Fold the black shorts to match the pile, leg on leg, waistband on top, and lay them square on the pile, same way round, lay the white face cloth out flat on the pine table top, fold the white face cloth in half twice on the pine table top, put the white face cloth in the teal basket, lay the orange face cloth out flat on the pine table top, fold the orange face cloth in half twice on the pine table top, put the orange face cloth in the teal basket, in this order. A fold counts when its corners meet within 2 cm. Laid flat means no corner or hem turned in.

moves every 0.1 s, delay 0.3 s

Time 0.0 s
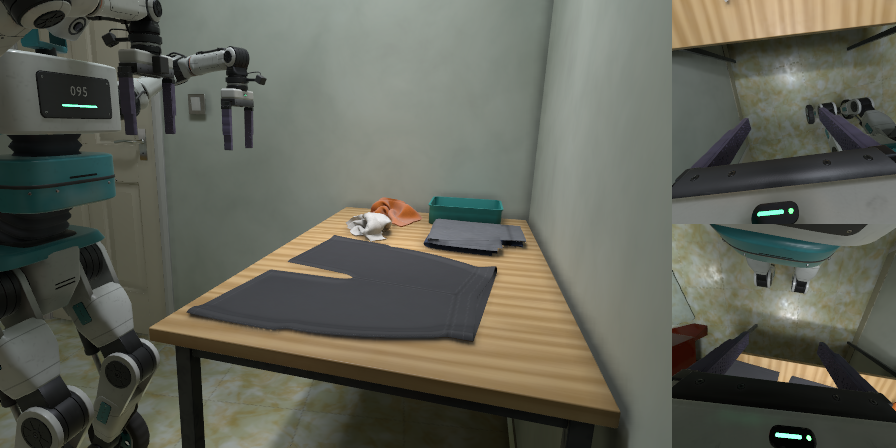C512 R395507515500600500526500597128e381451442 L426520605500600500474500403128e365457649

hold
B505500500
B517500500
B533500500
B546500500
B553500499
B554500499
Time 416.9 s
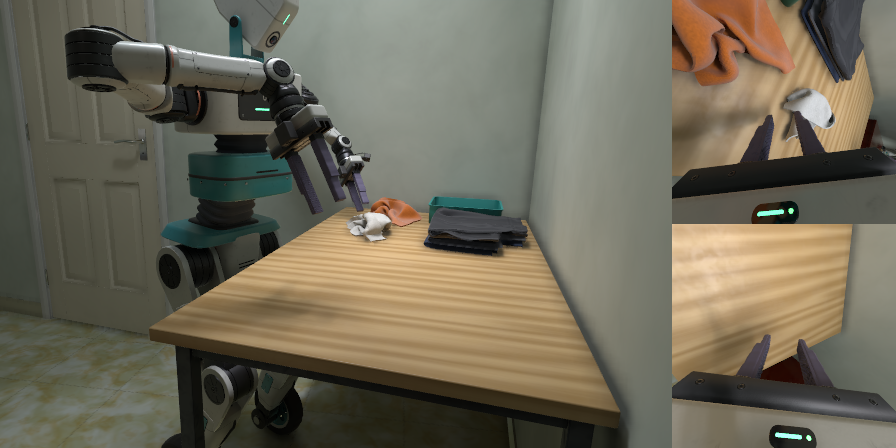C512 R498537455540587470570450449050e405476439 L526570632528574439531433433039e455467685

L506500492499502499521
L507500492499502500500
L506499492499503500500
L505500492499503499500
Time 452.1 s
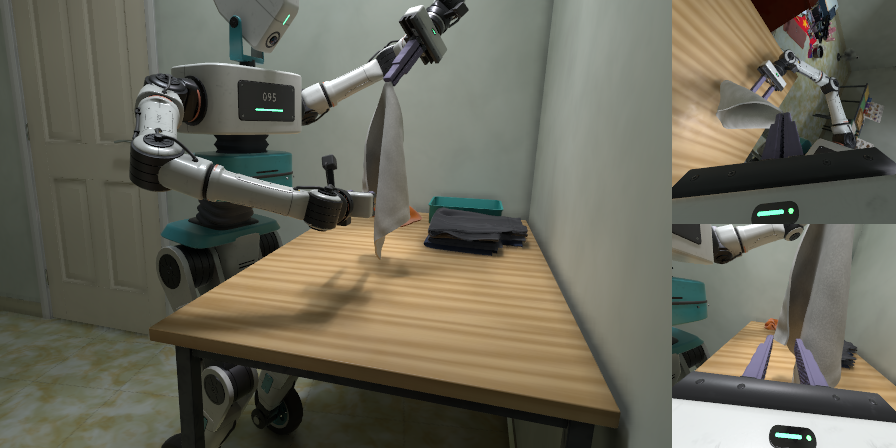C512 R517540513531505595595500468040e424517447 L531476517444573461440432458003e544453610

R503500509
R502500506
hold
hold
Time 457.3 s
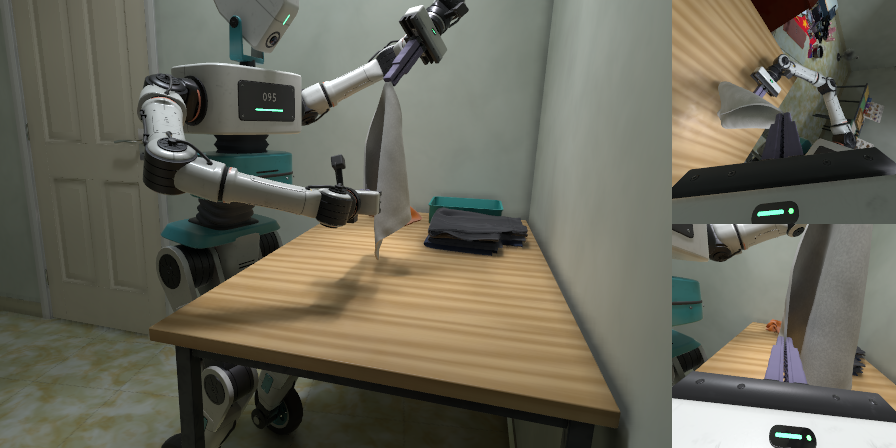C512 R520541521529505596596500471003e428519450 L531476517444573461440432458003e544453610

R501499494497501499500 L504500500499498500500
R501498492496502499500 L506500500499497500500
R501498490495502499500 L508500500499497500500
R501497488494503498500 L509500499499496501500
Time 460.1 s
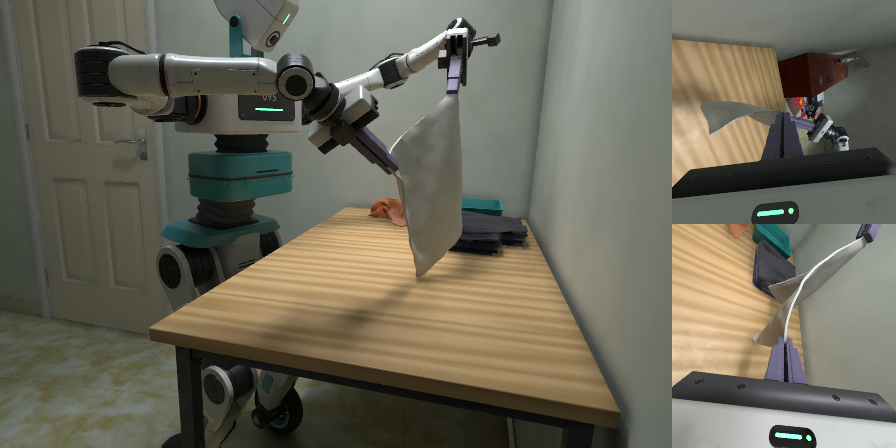C512 R530519471569559542573444460003e409482439 L566483509478561424479421442003e546459624

R508489482489505496500 L512509494499493501500
R508489483489505496500 L512509493499492501500
R508488484489505497500 L510510493498492501500
R509488484489505497500 L510511493498492500500
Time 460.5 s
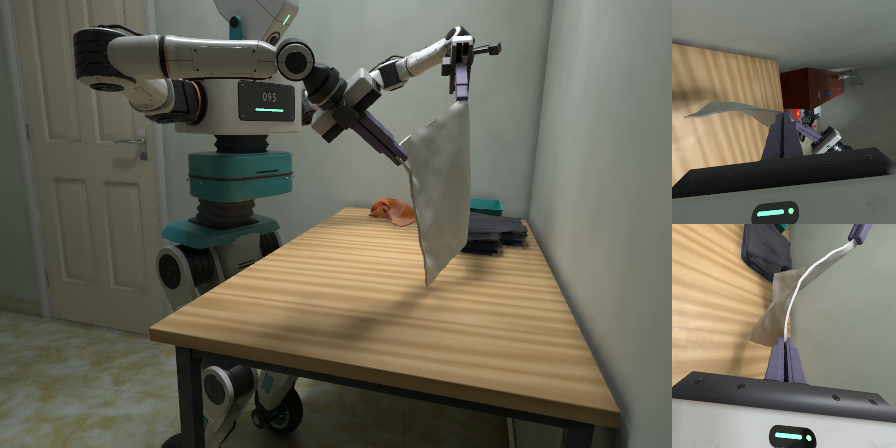C512 R533514463574562526567434465003e408476439 L571487507486559421486419442003e546460625

R509489483489505497500 L511511493498492500500
R509489484489506497500 L510510492498492501500
R509488485489506496500 L510511492498492501500
R510489486489505496500 L509510492498493500500
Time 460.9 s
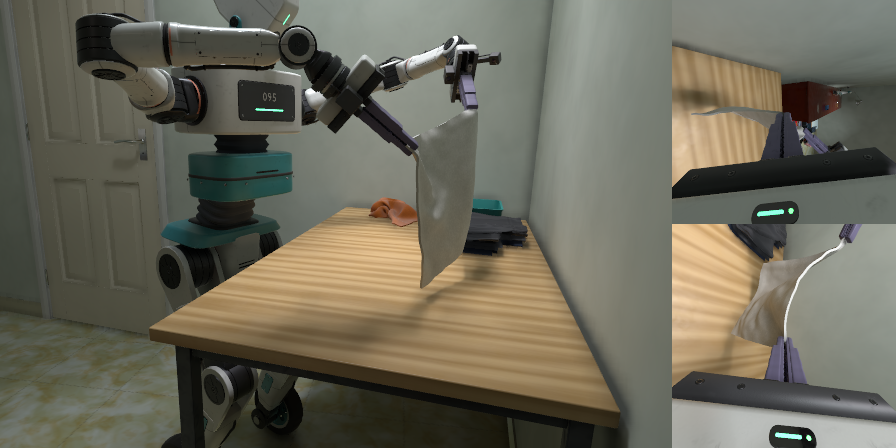C512 R537509456578561511562426472003e409471440 L576491503495557418494418443003e546461626

R509490487491504497500 L508510492499493500500
R508491488492504498500e506490504 L508509493499494501500
R507492489492504498500 L506508494498495500500
R506493492493503498500 L505507495498495500500
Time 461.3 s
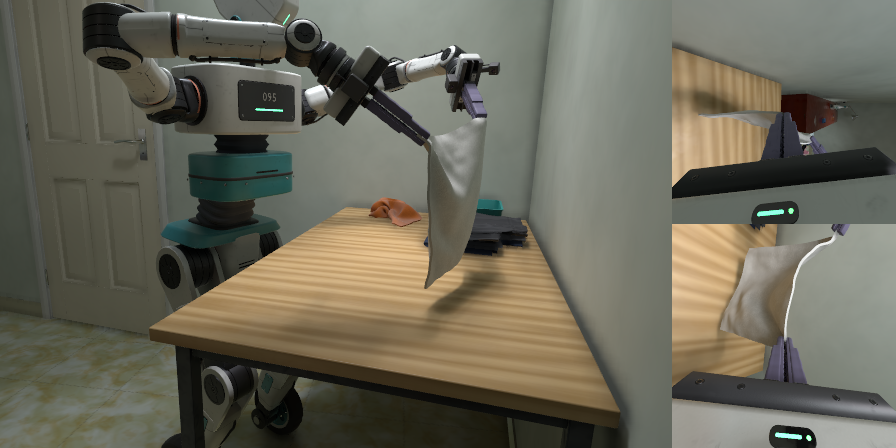C512 R541505450581558495556420480003e411467441 L580496500504555417501416445003e547461625

R505494493495502498500 L504505495499496500500
R504495494496502498500 L503504496500497500500
R503497496497502499500 L503503497500498501500
R502498498498501499500 L502502498
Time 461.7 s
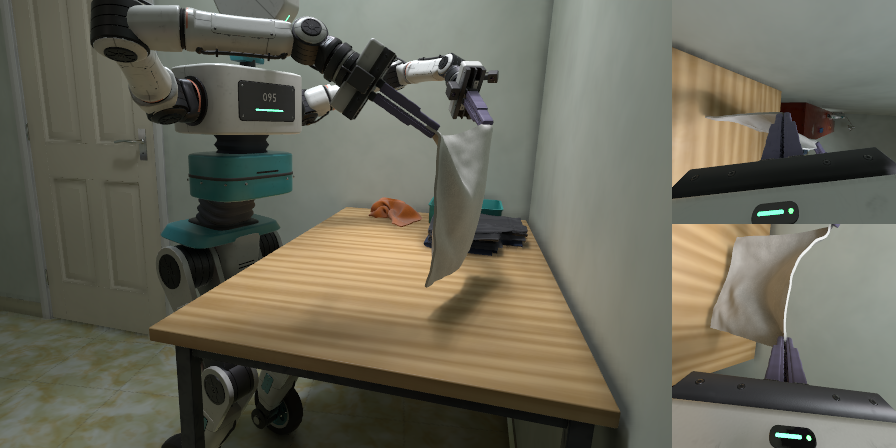C512 R544501446582555485553416486003e414464443 L583499497510553416506415447003e547461623

L501501499500499500500
hold
hold
hold
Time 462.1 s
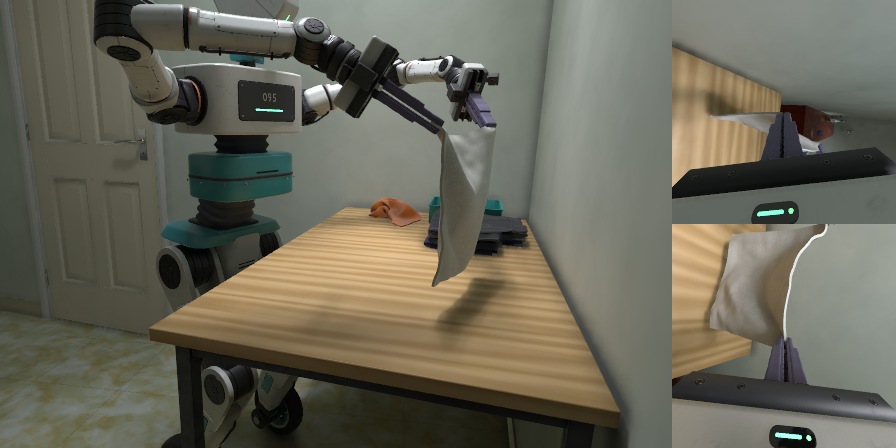C512 R545500444583553481551415488003e415463443 L584501496512553416508415447003e547461622

hold
hold
hold
hold
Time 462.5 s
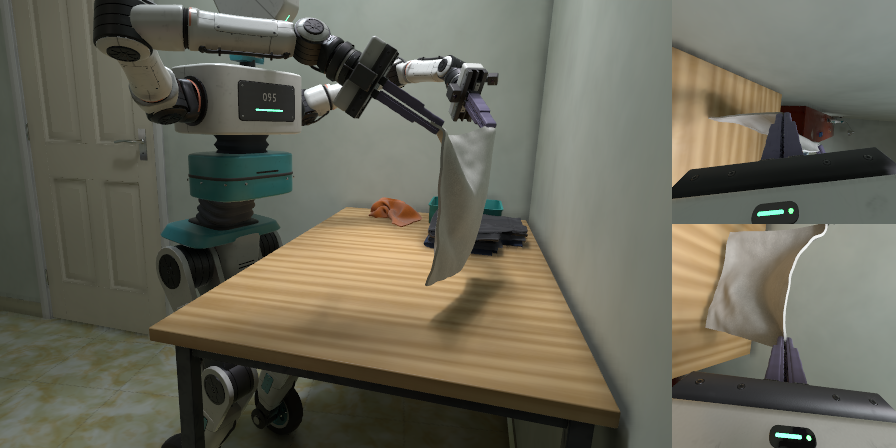C512 R545500444583553481551415488003e415463443 L584500496512553416508415447003e547460622

hold
hold
hold
hold
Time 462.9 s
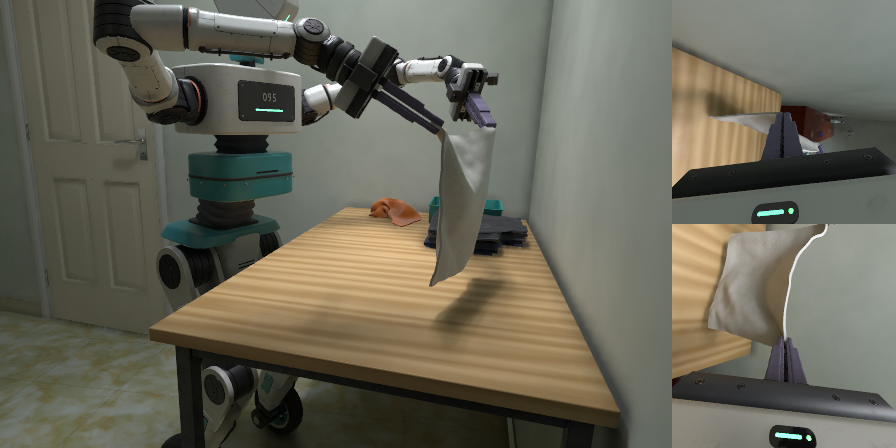C512 R545500444583553481551415488003e415463443 L584500496512553416508415447003e547460622

hold
hold
hold
hold
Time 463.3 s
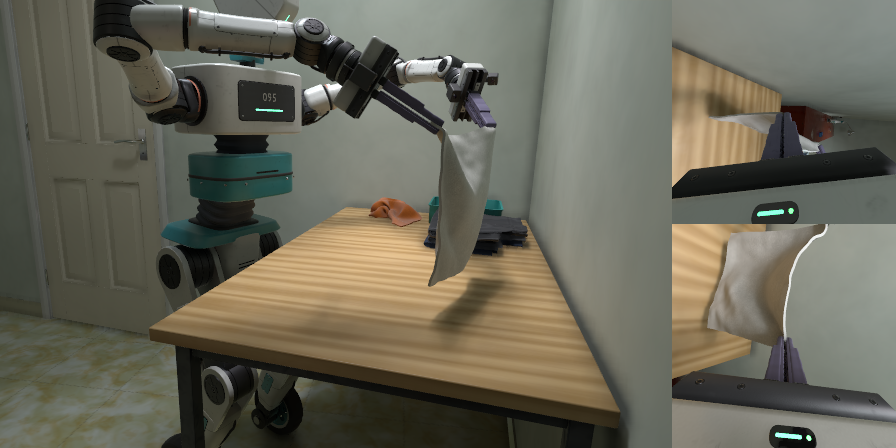C512 R545500444583553481551415488003e415463443 L584500496512553416508415447003e547460622

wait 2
R502501499 L501502499
R503503497 L503504498
R506506496 L506506496
R507509495 L508508495
R509512493499500500500 L509512494
R508515493 L509516494
R504518496 L505518497
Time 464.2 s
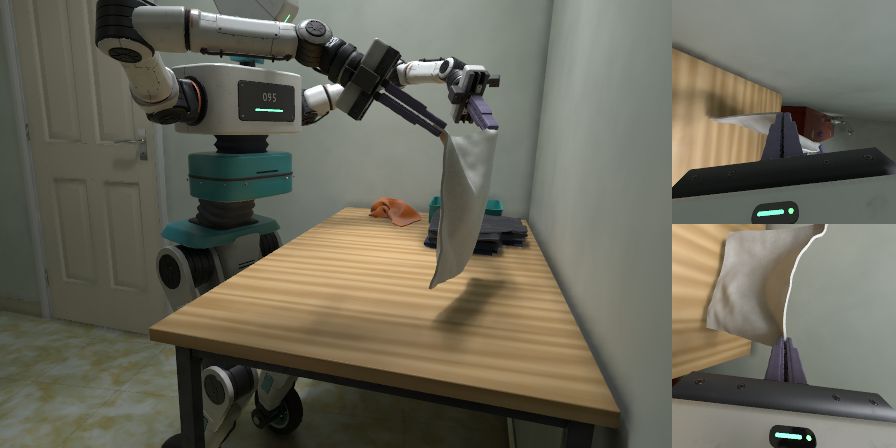C512 R546501443583553481551415488003e416464443 L585502495512553416508415447003e547461620

R498519501500499501500 L499518502e501501500
R491517505 L492517507501500500500e499496505
R487514508500499501500 L488514510e498496509
R485513510500499502500 L486514511502500500500e497496511
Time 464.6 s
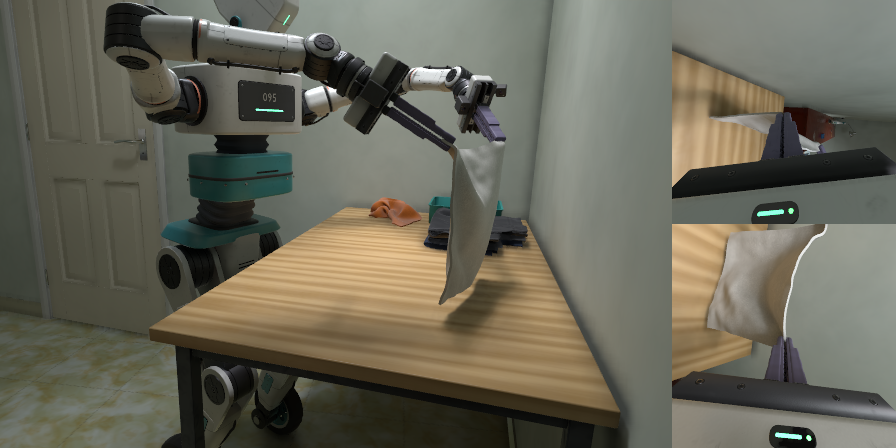C512 R549508440583553481552415488003e419467443 L588509493512553416508415447003e549465617

R485513510501499502500 L486513512
R485514510 L486514511502500501500
R486515509500499502500 L487515510502500501500
R487515509 L487516510502500501500
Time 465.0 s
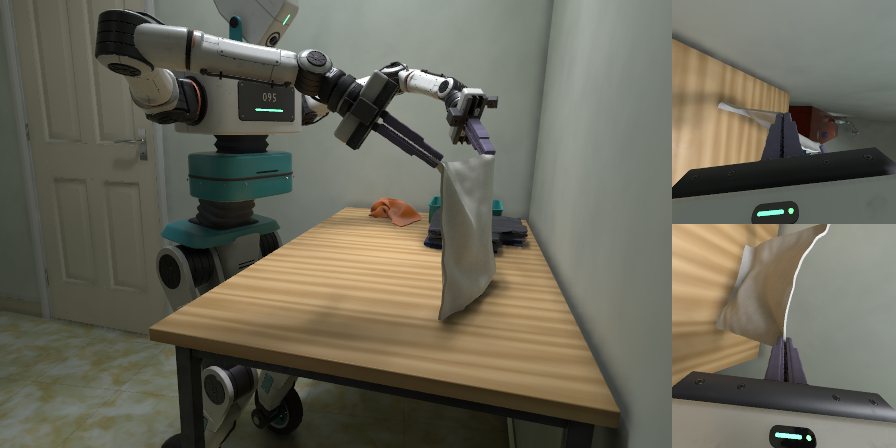C512 R545515444582555482554416489003e416469442 L584515496512555417507416446003e548464621

R487516510500500502500e495501499 L487515510502500501500
R487516510501500502500e495502499 L487515509502500500500
R488516509500499502500 L487516509502500500500
R487517509500499502500 L487517509
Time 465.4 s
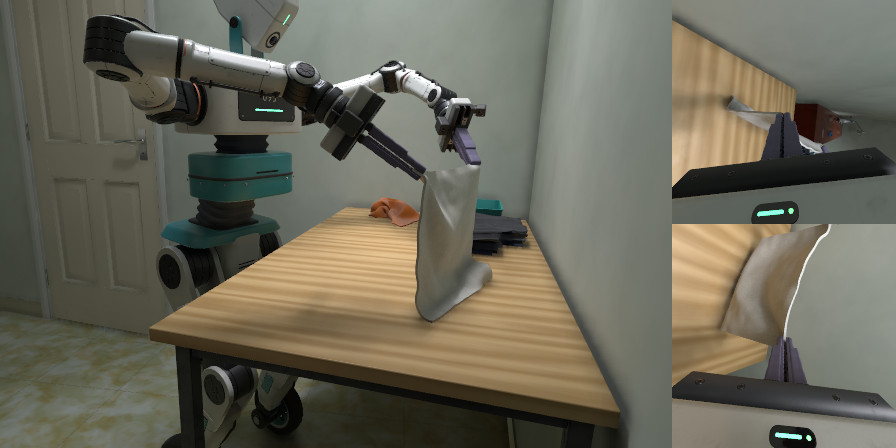C512 R538521448581557484556418489003e412472440 L578522501512557419508418444003e547462624

R487516509500499502500 L487516509502500500500
R488516510 L487516509502500500500
R487516509500499502500 L487515509502500501500
R487516509501499502500 L488516509502500501500
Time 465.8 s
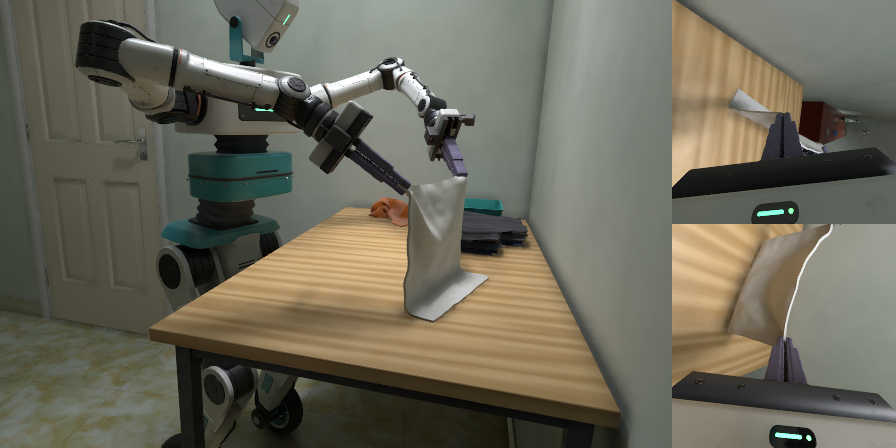C512 R533528452579559484558419489003e409474440 L573529505512559420509419442003e546459626

R488516510501499502500 L487517509502500500500
R488517509500499502500 L487517509502500500500
R487517509500499503500 L488516509503500500500
R487517509 L488516509
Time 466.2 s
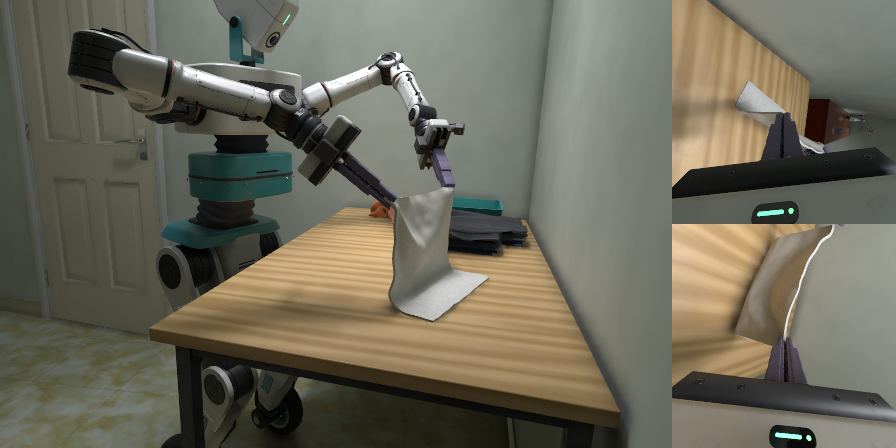C512 R527535456578561486560421489003e407477439 L567536509511561422509421440003e544455625

R487517509500499502500e498504500 L487517509502500501500
R488516509500499502500 L487517509502500501500
R488516509501499503500 L488517509502500500500e498496490
R487517509 L488517509503500500500e499499492
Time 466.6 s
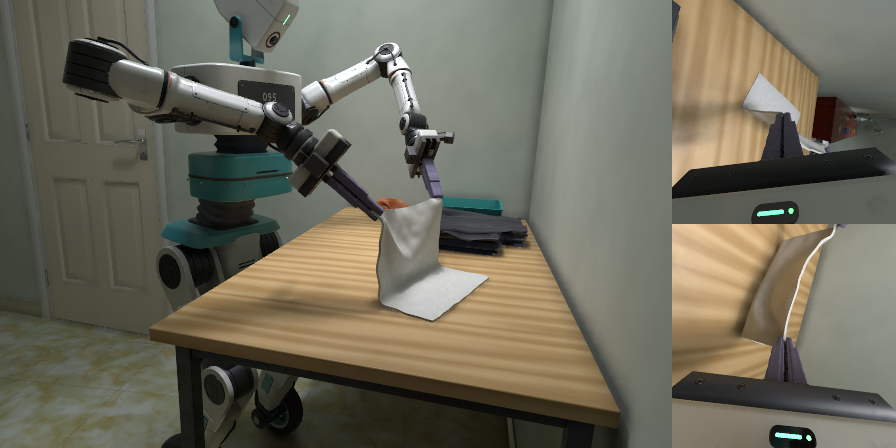C512 R522543460576563487562423489003e405481438 L562543513512563424509423437003e542450619

R488517509500499502500 L488516509e501501494
R488517510500499503500 L487516509502500501500e502503496
R488517509 L487517509502500501500e503506497
R487517509500500502500 L488518509503501500500e504507497
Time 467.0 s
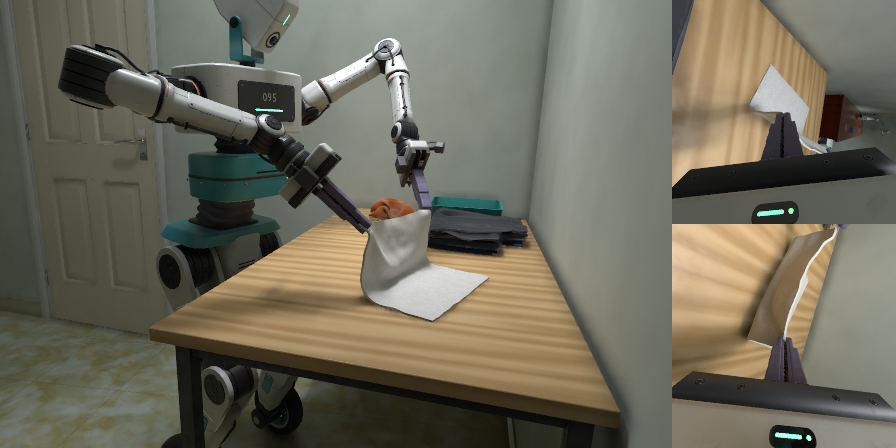C512 R517550464575566488565425489003e403483438 L556550517511566426510425435003e541448615

R487517509500500503500 L488517509503501500500e504507497
R488517509501500503500 L488517509502500501500e504508497
R489517509501500503500 L488517509502500501500e504509497
R488517508 L488517509503500500500e504509497
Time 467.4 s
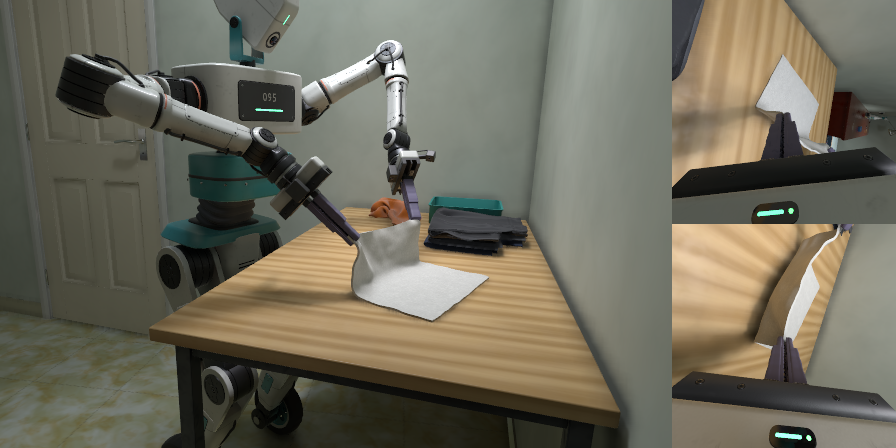C512 R511557468573568489567427490003e402487438 L551558521510568428510427432003e543450613

R487517509500500502500 L488516509e505509498
R487517509500500503500 L487516509502500501500e504509496
R487516510501500503500 L487516510503500501500e504509497
R487515510501500503500 L486516510e504509497
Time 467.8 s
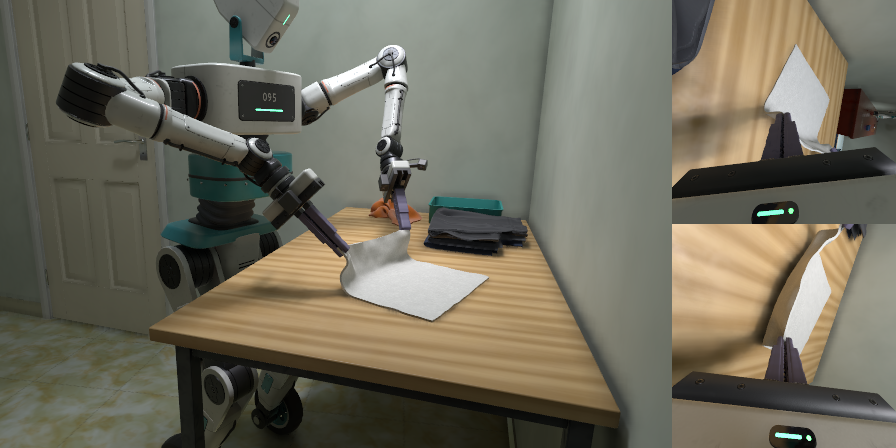C512 R506565472570571489570429489003e402490438 L546565525510571430510429430003e544454612

R486514510 L485514510502500500500e503509495
R485514511500500502500 L486513510502500500500e503509497
R486512510500500502500e490520503 L486511510502500501500e503508498
R489510510e483530506 L488510509502500501500e502507498
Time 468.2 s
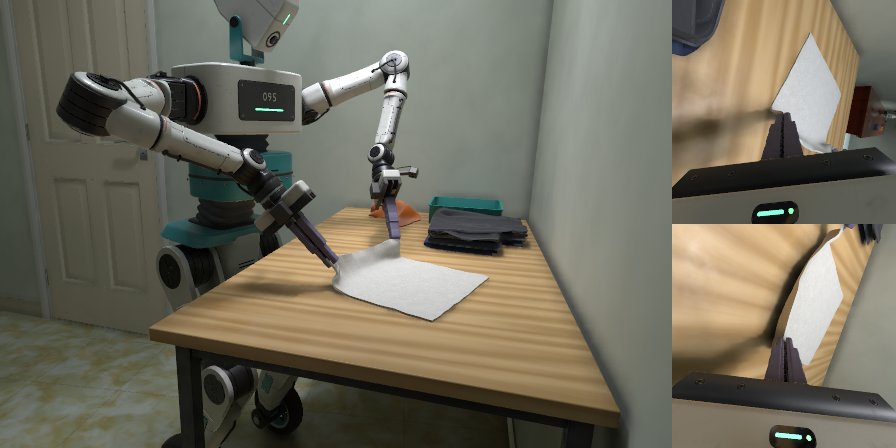C512 R500571476567573490572432488003e402494438 L540572530510573432510432428003e546458611

R490508507500500501500e480531507 L490508507e502506498
R492505504500500501500e482525507 L493506505501500500500e501505499
R495503503e487518506 L495503503
R498502502e493510504 L498501502
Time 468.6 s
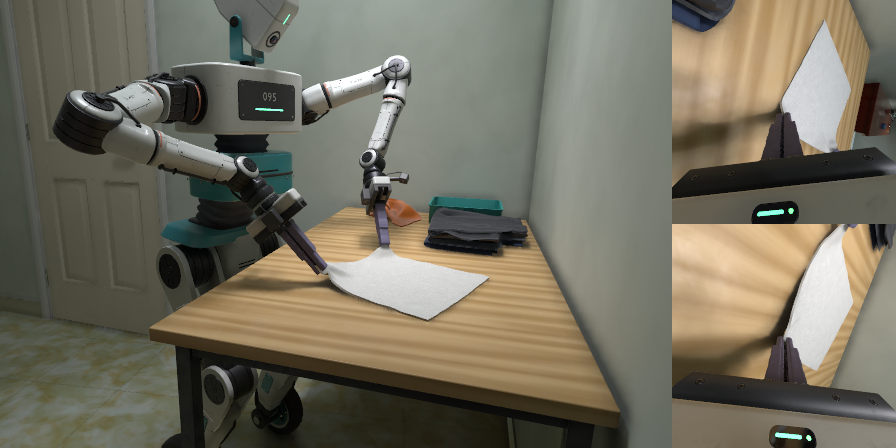C512 R495577481566575490574434488003e398502440 L534577534509575434511434426003e548461610

L499501501
hold
hold
hold
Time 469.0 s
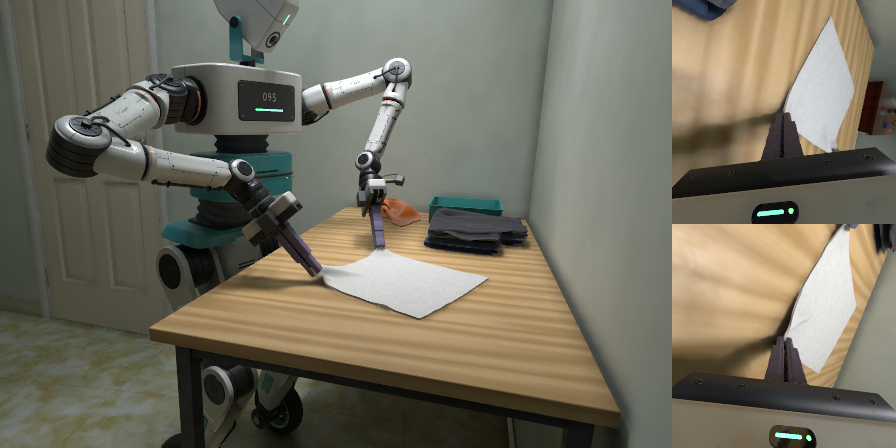C512 R492578483565575490574434488003e392510443 L532579536509575435511434425003e548463610

R501498500500500500510 L500498498500500500506
R504497500500500500521 L501497496500500500521
R507495499 L501495493e499498501
R508493499500500501537 L501493492500500500532e499498503
R504493500500500504500 L501493497
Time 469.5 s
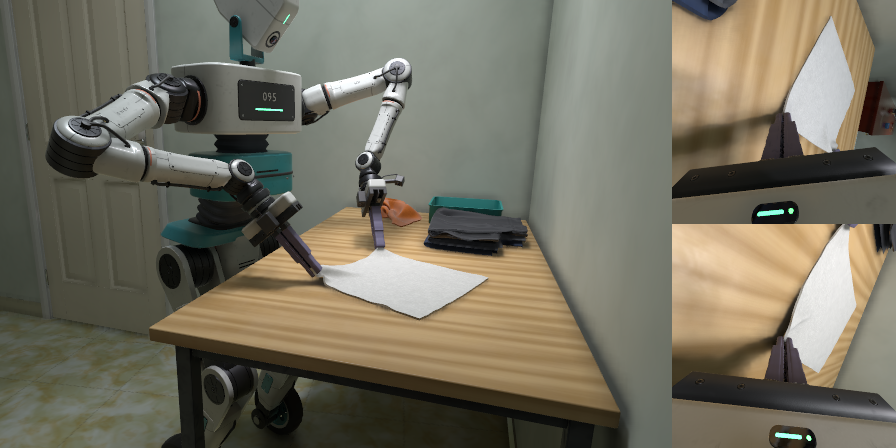C512 R492578482565575490574434488003e392510443 L532579535509575435511434425003e548463609

R497495500501500506500 L500493503
R490497501501500507500 L498496510
R486498502501500507500 L497497515
R485499502501500508500 L498498517
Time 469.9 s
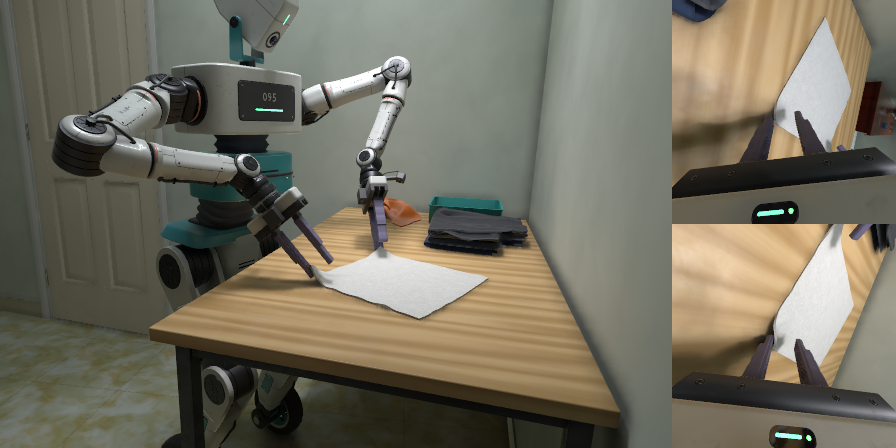C512 R495576482563577490576436488040e396510442 L532576533509575435511434425040e547461610

R485500502501500509504 L498498515500500500504
R490498502502500510500 L498496511
R495495501502500511510 L499493506500500500510
R499490500501500511500 L500489502
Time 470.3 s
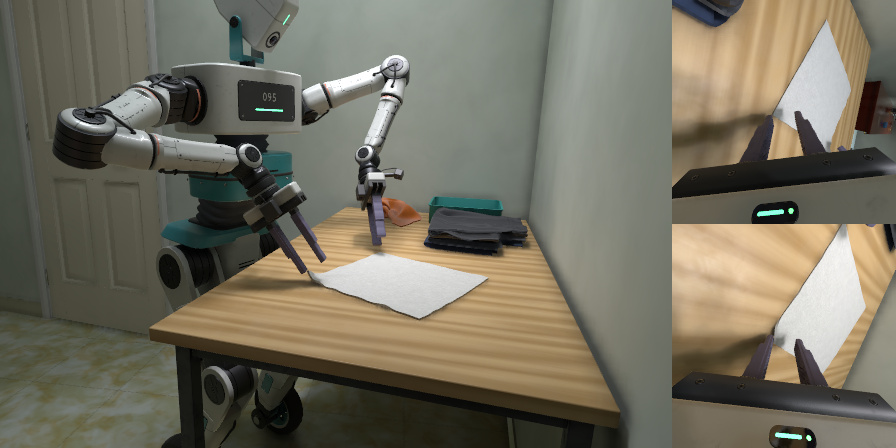C512 R490575483554583491582445487040e396507441 L531575539509575435511434425040e547460616

R500486500501500510504 L500486500500500500513
R501484500501500509500 L500485499
R502484499501500508503 L500485499500500500504
R502484500501500507500 L501485499
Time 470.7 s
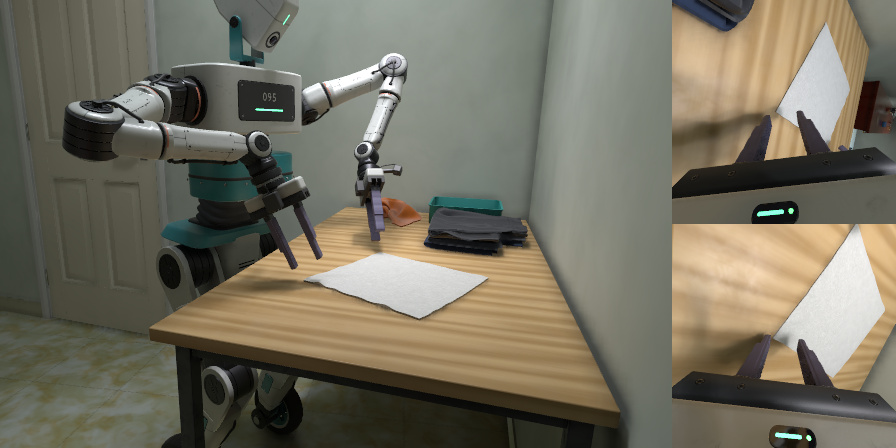C512 R487572483541591493590459486050e402503440 L531571542509575435511434425050e546457620

R502485500501500506500 L501485499
R502486500501500505500e512489500 L500487499
R502488500501500504503 L500489500500500500503
R502491499500500503500 L500492500
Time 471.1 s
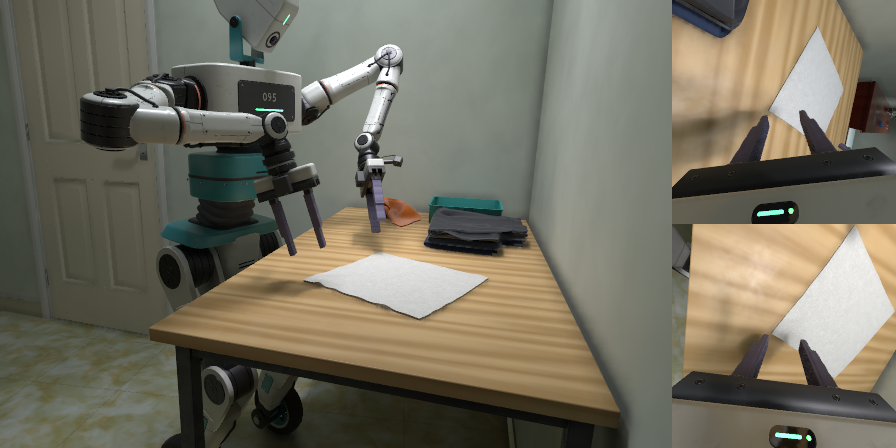C512 R487565483529595495594470485057e409499439 L531565542509575435511434426057e542450622

R502494500500500502500 L500494499
hold
hold
hold
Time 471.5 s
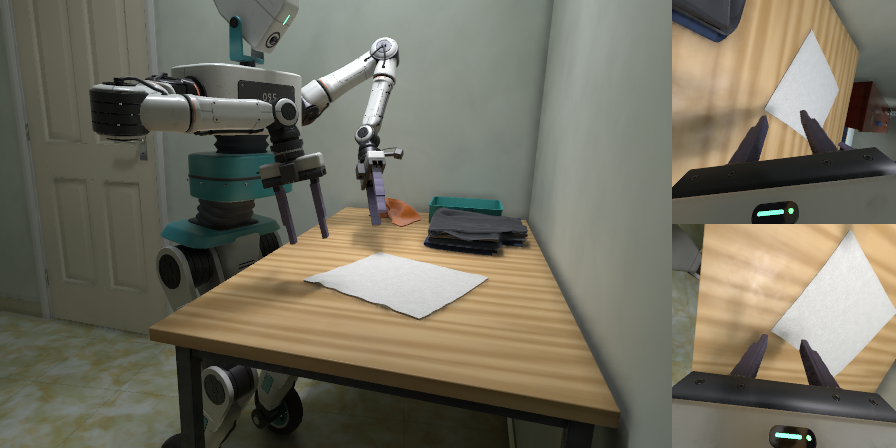C512 R488560483523597496596476485060e413495439 L531560541509575435511434426060e539446623

hold
L503498500
L507496501500500499500
L511495502499500498500
L515493503499500497500
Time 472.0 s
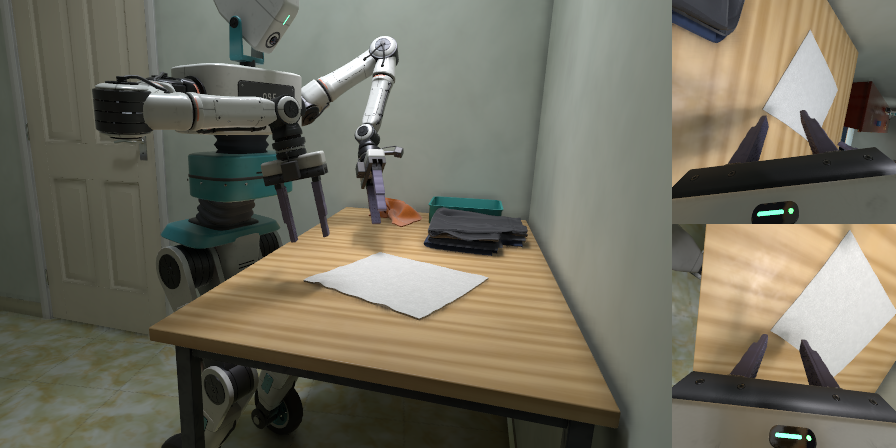C512 R488559483522597496596477485060e414495439 L531559541509575435511434425060e539445623

L519491504498500496500
L523488505498499495500
L526486507498499495500
L528485508498500494500
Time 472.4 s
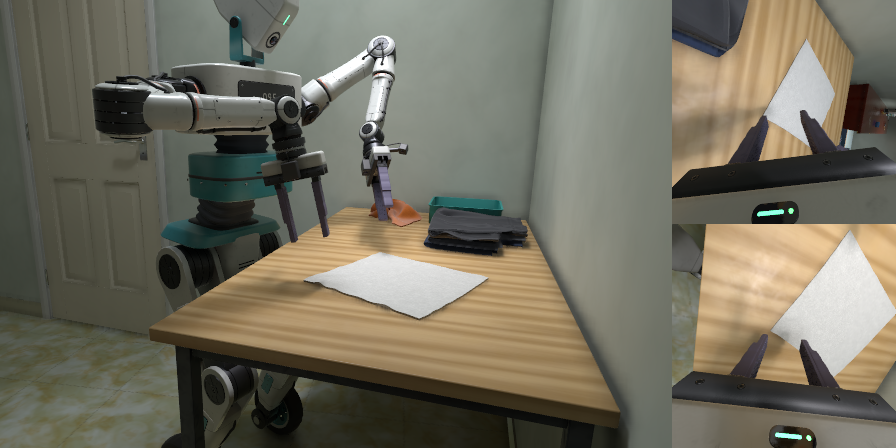C512 R488559483522597496596477485060e414495439 L537556542512574434508433426060e537444627

L529484510497501494500
L531483512497500494500
L530483514497500494500
L529483515496501493500
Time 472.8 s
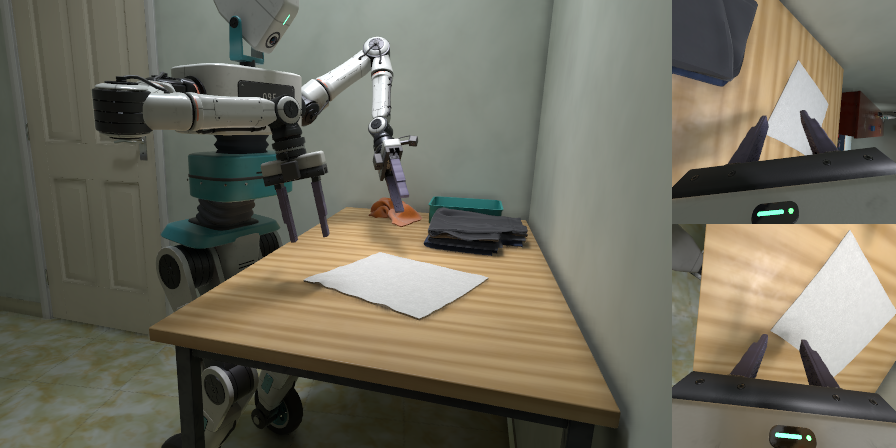C512 R488559483522597496596477485060e414495439 L548550545518570431503430429060e534443636

L527485516496502494500
L525488517497503494500
L522490516497504494500
L517493513496504495500e490530528
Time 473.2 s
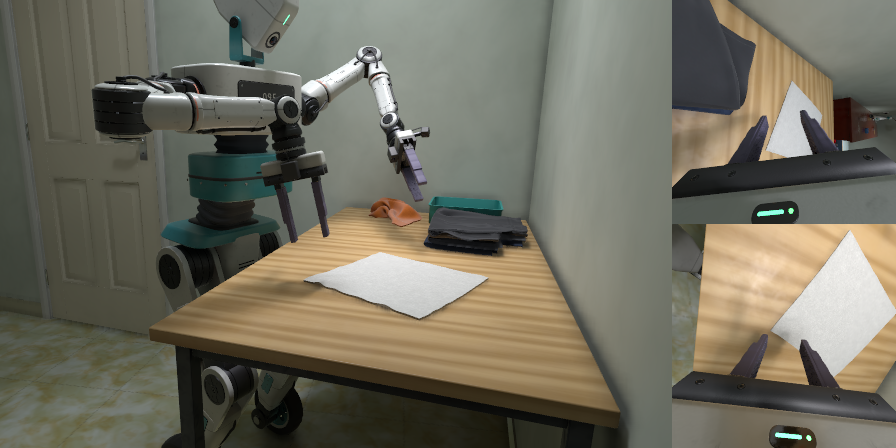C512 R488559483523597497596477485060e414495439 L561543551523564427495426433060e529448652

L513497510496506495500
L509500505496508495500
L505504500496509495500
L500507494496511496500e501544509
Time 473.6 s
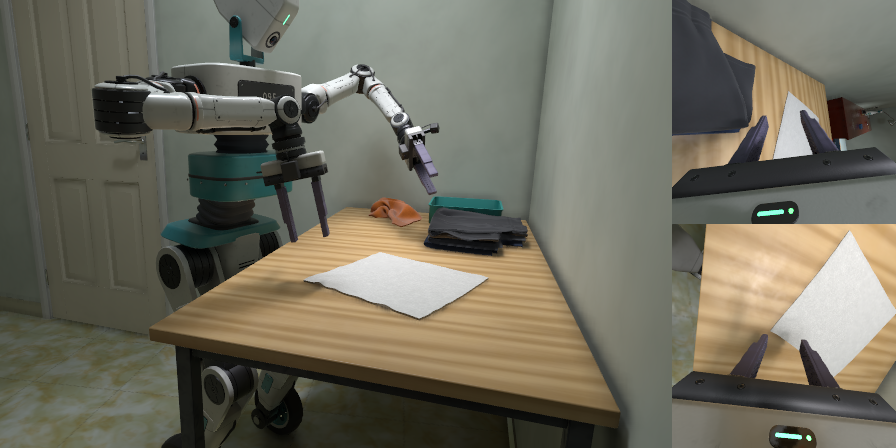C512 R488559483523597496596477485060e414495439 L570539558523558422485423438060e524460666

L494509488497514496500e505547503
R500500500 L490510481497516495500e508547495
L486511475498518494500e513544488
L481511470498520493500e516538482
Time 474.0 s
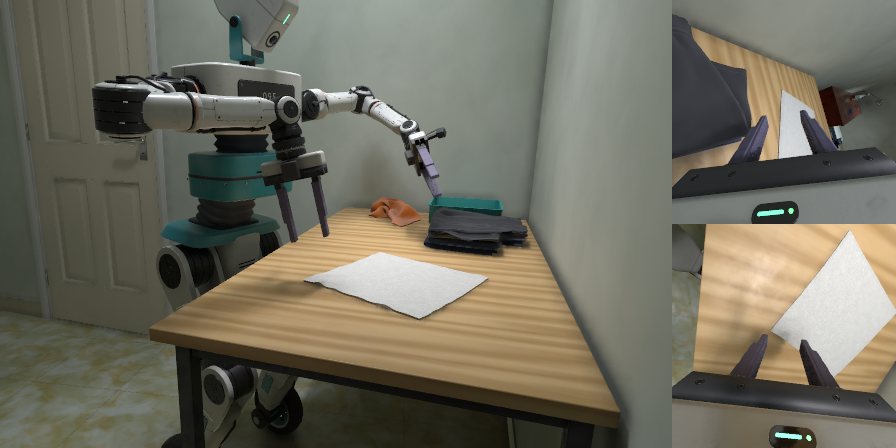C512 R488559483523597496596477485060e414495439 L571541556513552415470421447060e523478673

L478509465499522492500e521534473
L475509463500524491500e522529469
L473507463501525490500e523524464
L471506463502526488500e524517460
